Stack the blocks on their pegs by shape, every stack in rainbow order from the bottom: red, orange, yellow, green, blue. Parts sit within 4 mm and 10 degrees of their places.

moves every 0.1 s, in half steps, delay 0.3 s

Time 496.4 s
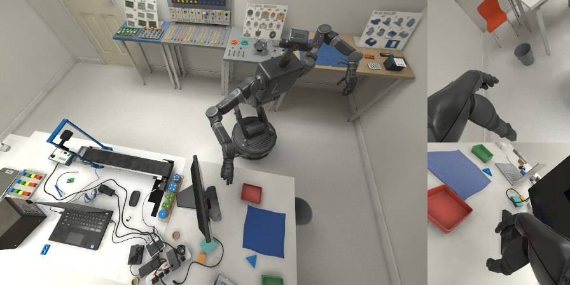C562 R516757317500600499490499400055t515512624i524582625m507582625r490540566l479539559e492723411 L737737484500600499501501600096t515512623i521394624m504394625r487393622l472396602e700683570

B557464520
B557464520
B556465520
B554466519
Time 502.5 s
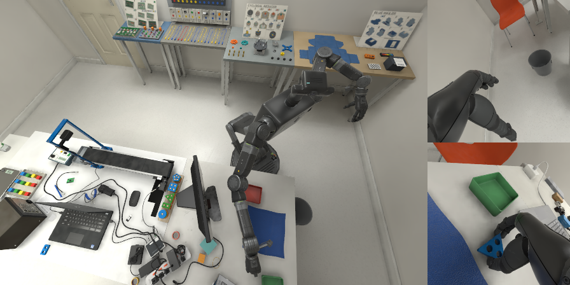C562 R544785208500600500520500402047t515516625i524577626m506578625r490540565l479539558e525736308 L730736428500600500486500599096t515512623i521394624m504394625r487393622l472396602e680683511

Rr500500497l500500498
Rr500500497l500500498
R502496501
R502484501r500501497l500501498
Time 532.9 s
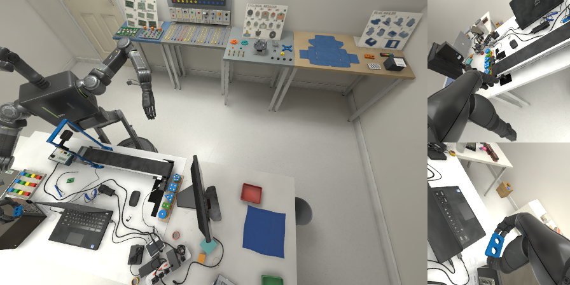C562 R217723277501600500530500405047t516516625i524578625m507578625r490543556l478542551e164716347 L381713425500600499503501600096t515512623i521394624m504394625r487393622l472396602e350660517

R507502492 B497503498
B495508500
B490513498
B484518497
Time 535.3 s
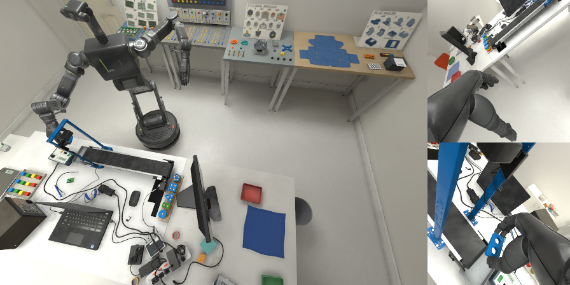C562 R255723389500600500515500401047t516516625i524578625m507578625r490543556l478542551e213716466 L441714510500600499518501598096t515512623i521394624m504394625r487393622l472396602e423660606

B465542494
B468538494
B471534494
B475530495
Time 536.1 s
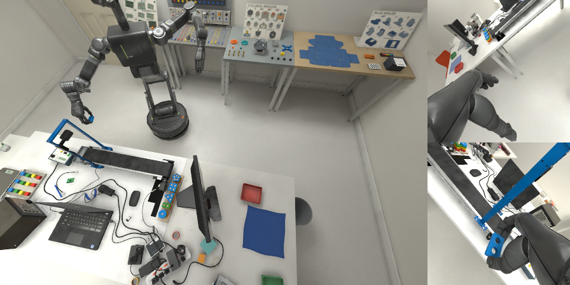C562 R277723427500600500512500401047t516516625i524578625m507578625r490543556l478542551e236716504 L466714541500600499522501598096t515512623i521394624m504394625r487393622l472396602e451660636

hold
B503501503
B513500512
B524501523
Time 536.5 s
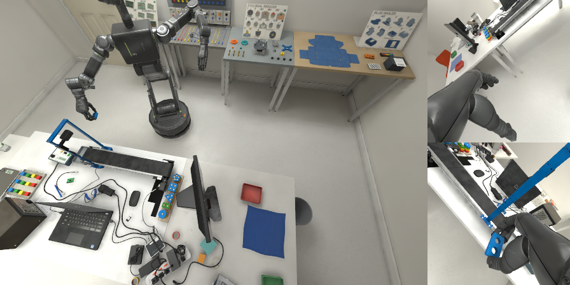C562 R279723431500600500511500401047t515516624i524578625m507579625r490543556l478542551e239716509 L469714545500600499522501597096t515512623i521394624m504394625r487393622l472396602e455660641

B535502534
B545503544
B553504551
B559504557
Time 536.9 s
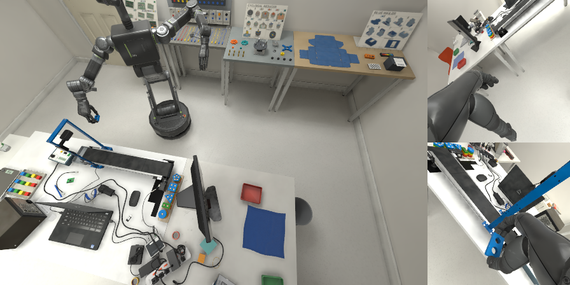C562 R290723418501600500517500402047t515516624i524578625m507579625r490543556l478542551e246716494 L472714544500600499516501599096t515512623i521394624m504394625r487393622l472396602e454660639

B563505561
B566506564
B565506564
B564505562
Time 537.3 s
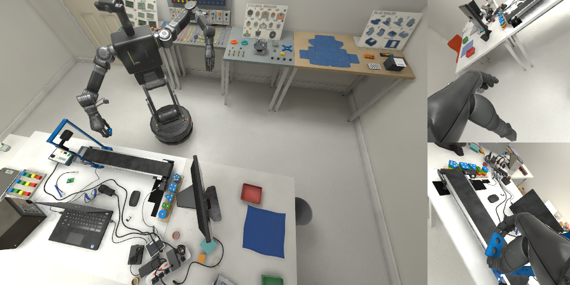C562 R326723388501600500534500406047t515516624i524578625m507579625r490543556l478542551e270716456 L484714543500600499499501600096t515512623i521394624m504394625r487393622l472396602e450660633

B560504558
B553504551
B545503544
B536502535
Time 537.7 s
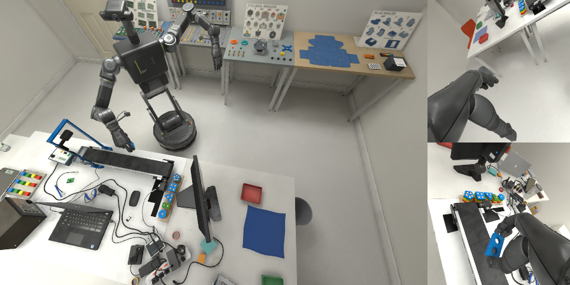C562 R375723360500600501552501415047t515516624i524578625m507579625r490543556l478542551e302716420 L499714543500600500479500598096t515512623i521394624m504394625r487393622l472396602e446660627

B524501524
B513501513
B505498504
B505490499
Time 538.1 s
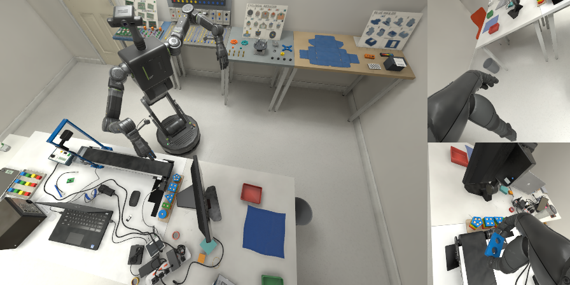C562 R399724352500600501559501420047t515516624i524578625m507579625r490543556l478542551e324716401 L506714545500600500471500596096t515512623i521394624m504394625r487393622l472396602e445660623

B511479499
B518468500
B524459500
B528452500
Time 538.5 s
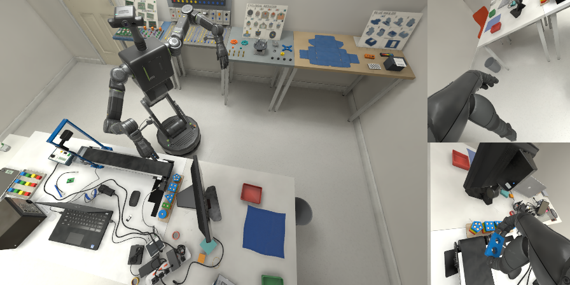C562 R398722349500600500560500420047t515516624i524578625m507579625r490543556l478542551e324716396 L504714543500600499470501595096t515512623i521394624m504394625r487393622l472396602e444660618

B531446500
B532444501
B532444501
B531446500
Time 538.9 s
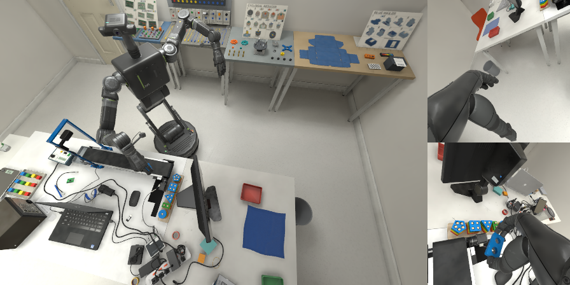C562 R391723325500600501560500420047t515516624i524578625m507579625r490543556l478542551e317716374 L497714519500600500470500595096t515512623i521394624m504394625r487393622l472396602e437660596

B528451500
B525456500
B520465500
B514475500
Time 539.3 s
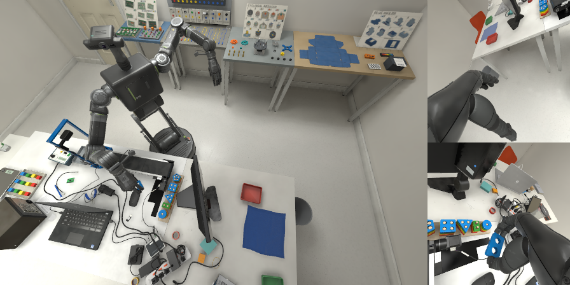C562 R383723299500600501560500420047t515516624i524578625m507579625r490543556l478542551e309716348 L489714494500600500470500595096t515512623i521394624m504394625r487393622l472396602e428660571

B508486500
hold
hold
hold
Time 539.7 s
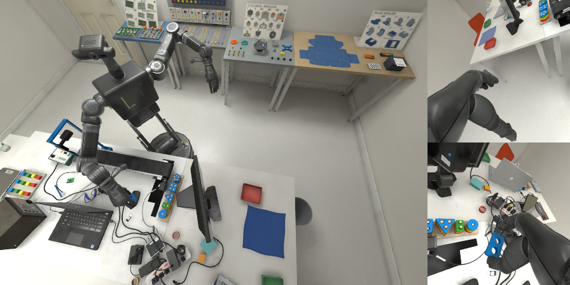C562 R379724286500600501560501420047t515516624i524578625m507579625r490543556l478542551e305716336 L485714481500600500470500595096t515512623i521394624m504394625r487393622l472396602e424660558

hold
hold
hold
hold
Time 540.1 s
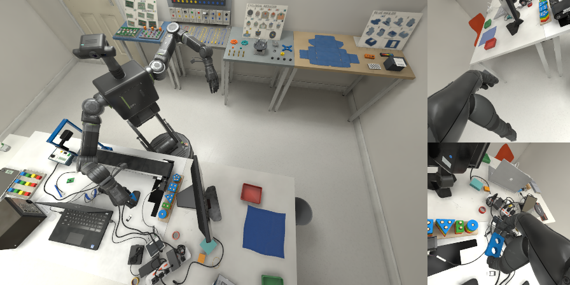C562 R379723288500600500560500420047t515516624i524578625m507579625r490543556l478542551e305716336 L485714482500600499470501595096t515512623i521394624m504394625r487393622l472396602e424660558

hold
hold
R513518499500494500500
R529538496500488500500
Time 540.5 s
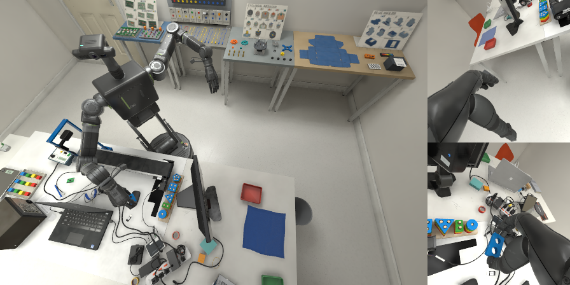C562 R379723287500600500560500420047t515516624i524578625m507579625r490543556l478542551e305716336 L485714482500600499470501595096t515512623i521394624m504394625r487393622l472396602e424660558

R545558494500480500500
R552568492500472500500
R553572495500468500500
R549568495498468499500
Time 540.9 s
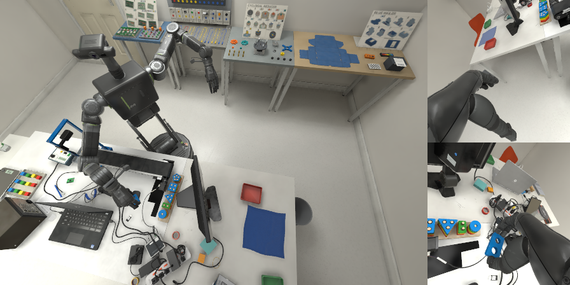C562 R385730287500600500567500425047t515516624i524578625m507579625r490543556l478542551e308719337 L485714482500600499470501595096t515512623i521394624m504394625r487393622l472396602e424660558

R546566496498466499500
R547564494500466500500
R545566494501466498500
R547568494499466497500
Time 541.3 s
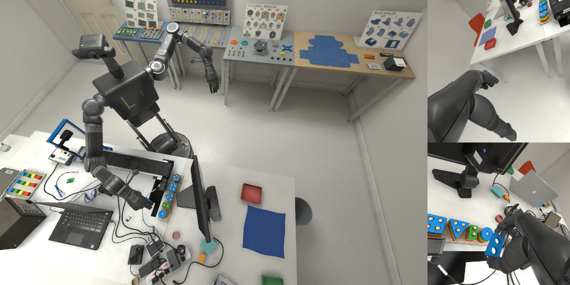C562 R396745286500600500583500444047t515516624i524578625m507579625r490543556l478542551e314722338 L485714482500600499470501595096t515512623i521394624m504394625r487393622l472396602e424660558

R547568494498470499500
R543562495500476500500
R534552496500482500500
R525538497498488499500
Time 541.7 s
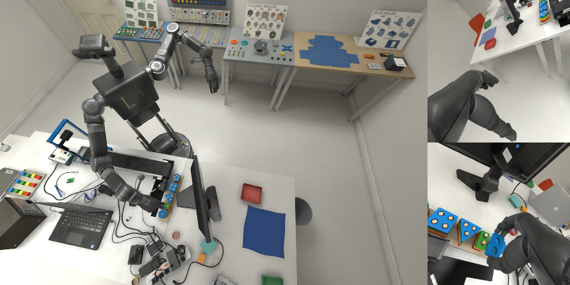C562 R406760285500600500594500466047t515516624i524578625m507579625r490543556l478542551e324724339 L485714482500600499470501595096t515512623i521394624m504394625r487393622l472396602e424660558

R511518498
hold
hold
hold
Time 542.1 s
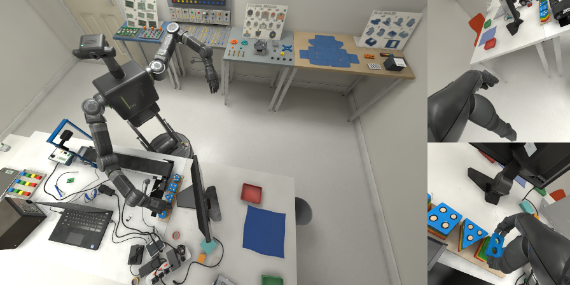C562 R412768284500600500597500475047t515516624i524578625m507579625r490543556l478542551e331723340 L485714482500600499470501595096t515512623i521394624m504394625r487393622l472396602e424660558

hold
hold
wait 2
R498498499
hold
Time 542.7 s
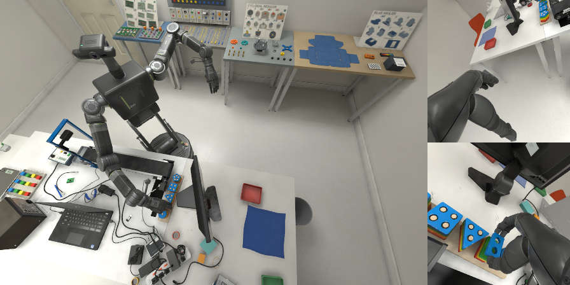C562 R411768284500600499597500475047t515516624i524578625m507579625r490543556l478542551e331724340 L485714482500600499470501595096t515512623i521394624m504394625r487393622l472396602e424660558

hold
R499500497
R499500497503500499500
R499502497
R499506497
R499508497
R498508499
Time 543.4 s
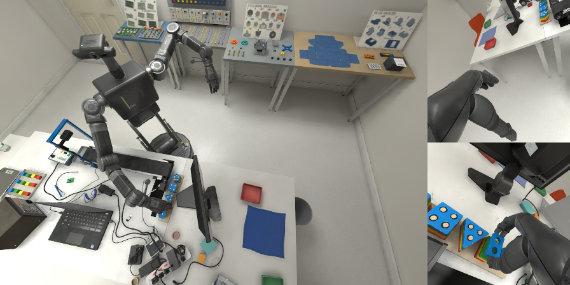C562 R411768284500600500597500475047t515516624i524578625m507579625r490543556l478542551e331723340 L485714482500600499470501595096t515512623i521394624m504394625r487393622l472396602e424660558

R500508500
R500510500
R500510500
R498510499
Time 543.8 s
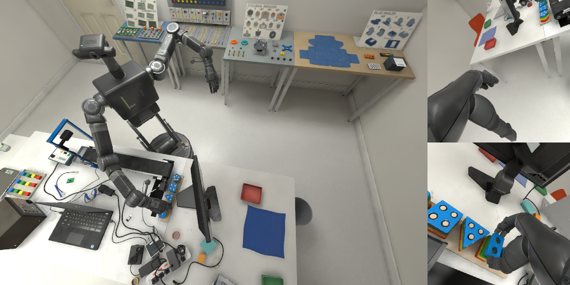C562 R411770284500600501597500475047t515516624i524578625m507579625r490543556l478542551e331724340 L485714482500600499470501595096t515512623i521394624m504394625r487393622l472396602e424660558

R499508497
R499506497
hold
hold
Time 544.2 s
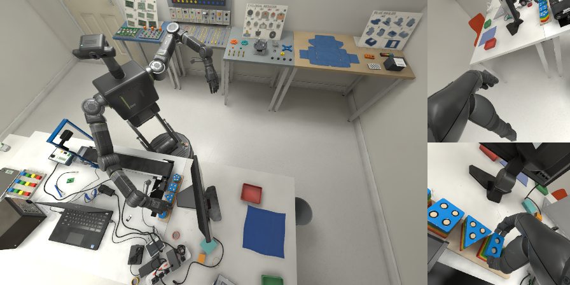C562 R411772284500600501597500475047t515516624i524578625m507579625r490543556l478542551e331724341 L485714482500600499470501595096t515512623i521394624m504394625r487393622l472396602e424660558

hold
Rt501508499i499496500m500496500
Rt500499500i500499500m500499500
Ri500501500m500501500
Rt500499500i500502500m500502500
Rt500499500i500503500m500503500
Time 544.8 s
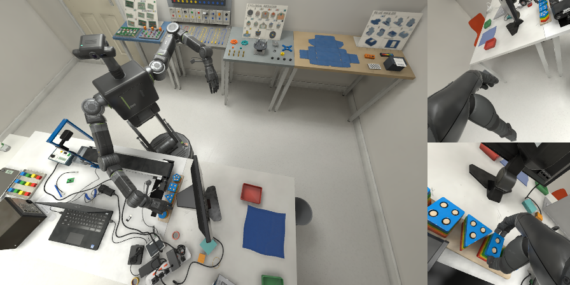C562 R411772284500600500597500475048t516516624i524579626m507579626r490543556l478542551e331724341 L485714482500600499470501595096t515512623i521394624m504394625r487393622l472396602e424660558

R500496500t500498500i500503500m500503500
R500486500t500497500
R496472499m500501500r500500503l500499501
R478454500i500499500r500498506l501498505
R460438504i500499500m499499500r500499504l501499504
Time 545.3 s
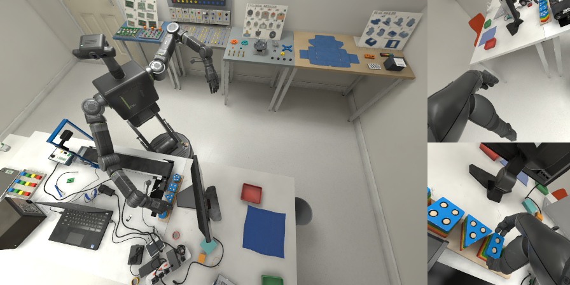C562 R411772284500600501597500475055t515513625i524582626m507583626r490543556l478542551e331724340 L485714482500600499470501595096t515512623i521394624m504394625r487393622l472396602e424660558

R443430504r500497504l500499503
R436426506500500500500r500498504l501498503
R435428507
R435428507l501500502
